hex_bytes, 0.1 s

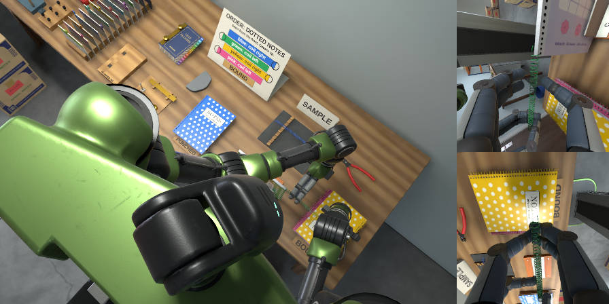R 296 1192 197, -1 100 1, -67 0 -74, 0, tips 0 -1 143, 12 3 145, -12 4 145. L 207 1169 283, -55 55 -63, 38 83 40, 26, tips 0 22 145, 12 -20 146, -12 -21 146. Base. Camera 1336, -1 94 35, 100 1 0

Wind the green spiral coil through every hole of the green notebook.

800800800800800800FFF8008008008008008008008008007FD7ED80665B80E7F9CB6800800800800800800800800800800800800
